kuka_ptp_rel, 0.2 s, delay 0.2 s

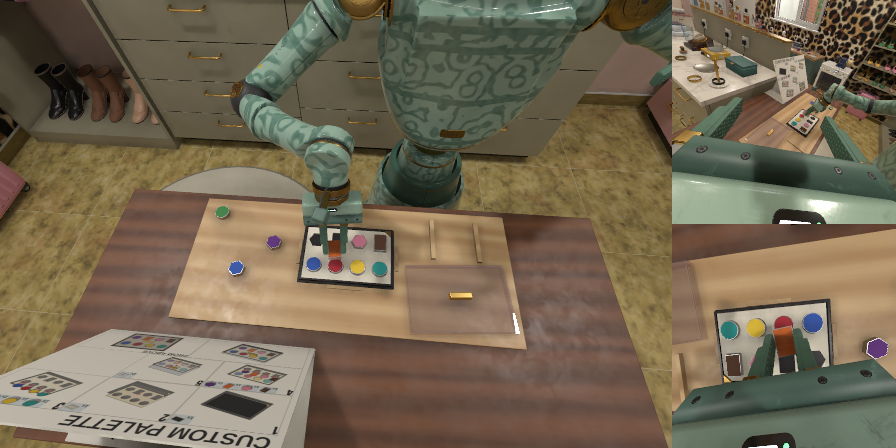R joints 36 51 -35 123 76 -106 -106, 480 -265 870, 41 5 -91, 12 -99 0, 26. L joints 22 63 20 140 -94 64 -23, 402 207 1197, 54 -81 -22, -83 -55 -2, 110. Torso joints 292. Base. Camera 782 -223 1484, -50 -6 -86, -9 100 -2

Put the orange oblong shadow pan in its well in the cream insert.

R: PTP_REL {A1 -2.09, A2 0.18, A3 -0.83, A4 1.02, A5 -2.61, A6 0.74, A7 1.73}
R: GRIP(0.9)
L: PTP_REL {A1 -0.07, A2 -0.03, A3 0.07, A4 0.01, A5 0.00, A6 0.03, A7 -0.03}
